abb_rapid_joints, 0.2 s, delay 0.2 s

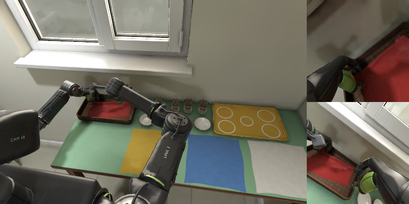R joints 79 15 -78 83 -134 73 -115, 600 17 147, 4 11 -99, 99 9 5, 23, tips 15 28 124, 23 66 125, 6 66 125, -10 40 66, -21 39 59. L joints 53 23 -36 61 36 -63 15, 676 227 31, 0 -6 -100, -100 6 -1, 31, tips 15 -23 124, 23 -70 125, 6 -70 126, -10 -40 66, -21 -39 60. Torso joints 379. Base. Camera -33 -301 819, 68 16 -71, 18 -98 -5
T_ROB_R: MoveAbsJ [79.0,15.4,-77.9,82.5,-134.4,73.2,-115.5], vmax, fine, tool0;
T_ROB_R: g_MoveTo 23.3;
T_ROB_R: Set_thumb [15.1,27.8,124.2];
T_ROB_R: Set_index [23.5,65.9,125.3];
T_ROB_R: Set_middle [6.4,66.4,124.9];
T_ROB_R: Set_ring [-9.6,40.0,65.7];
T_ROB_R: Set_little [-21.0,39.4,59.2];
T_ROB_L: MoveAbsJ [53.1,22.8,-36.5,60.7,36.0,-62.6,15.4], vmax, fine, tool0;
T_ROB_L: g_MoveTo 31.1;
T_ROB_L: Set_thumb [14.9,-23.5,124.3];
T_ROB_L: Set_index [23.5,-69.7,125.4];
T_ROB_L: Set_middle [6.4,-69.5,125.7];
T_ROB_L: Set_ring [-9.6,-40.4,66.4];
T_ROB_L: Set_little [-21.2,-38.9,59.8];
Set_torso [378.7];
Set_base [0.0,0.0,0.0];

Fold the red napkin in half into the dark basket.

T_ROB_R: g_MoveTo 23.8;
T_ROB_R: Set_thumb [14.8,28.0,124.8];
T_ROB_R: Set_index [24.1,66.5,125.0];
T_ROB_R: Set_middle [6.4,66.3,124.8];
T_ROB_R: Set_little [-21.6,39.5,59.6];
T_ROB_L: MoveAbsJ [52.8,22.3,-36.5,59.1,35.8,-61.1,14.9], vmax, fine, tool0;
T_ROB_L: g_MoveTo 31.2;
T_ROB_L: Set_thumb [14.9,-22.7,124.8];
T_ROB_L: Set_index [23.4,-70.3,125.3];
T_ROB_L: Set_middle [6.7,-70.2,126.3];
T_ROB_L: Set_ring [-9.6,-40.5,65.6];
T_ROB_L: Set_little [-21.0,-38.9,59.9];
Set_base [0.0,-0.1,0.0];
